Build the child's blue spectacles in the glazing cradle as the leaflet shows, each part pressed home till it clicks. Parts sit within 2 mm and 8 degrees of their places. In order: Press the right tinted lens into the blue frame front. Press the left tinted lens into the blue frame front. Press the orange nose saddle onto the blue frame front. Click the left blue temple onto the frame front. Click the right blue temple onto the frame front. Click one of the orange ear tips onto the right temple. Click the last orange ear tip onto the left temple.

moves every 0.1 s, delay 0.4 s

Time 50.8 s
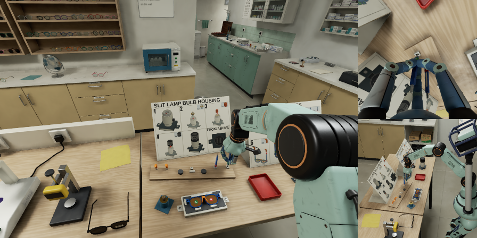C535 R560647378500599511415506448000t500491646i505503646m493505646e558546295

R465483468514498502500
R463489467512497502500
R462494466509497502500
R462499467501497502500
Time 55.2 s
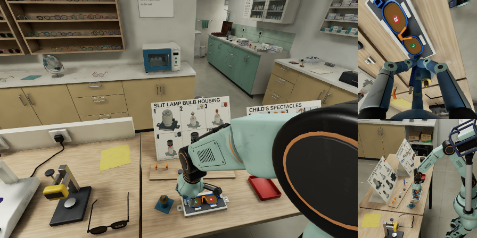C535 R511650334496599511423504436004t500489645i506504645m491506646e540527271

R502465497503501501500
R505460498506502502500
R511457504509503503500
R518459513511503503500
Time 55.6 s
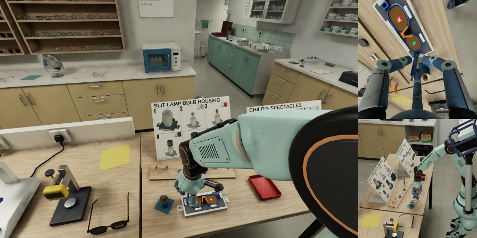C535 R511642333496599511423504436026t500478646i518510646m482511646e541525267

R526470524512503503500
R532485532512503502500
R533499537507503500500
R532509539503504499500
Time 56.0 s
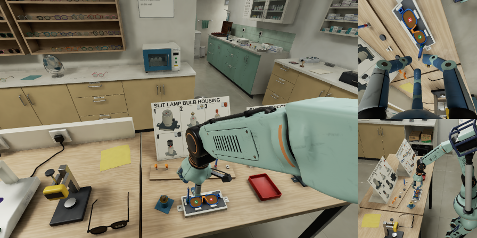C534 R513627334494598520421507439027t500478646i519511647m482511647e547519255

R531517539499504498500
R529521538497504497500
R526523535497504497500
R523524531498503498500
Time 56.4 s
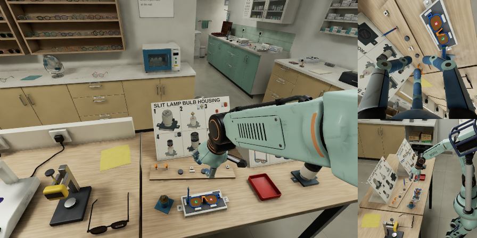C534 R528619349492593535418514444027t500478646i519511647m482511647e551518253

R518522524499503499500
R513518518
R508514513501501499500
R505511509501501499500
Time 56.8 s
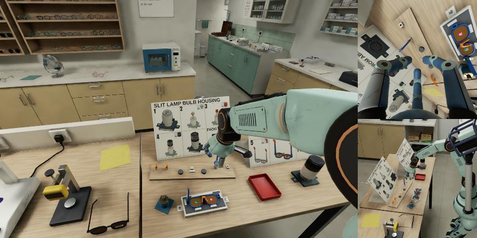C535 R540628365497595531415514449027t500478646i519511647m482511647e551525269

R503506504501501500500
R501503501
hold
hold
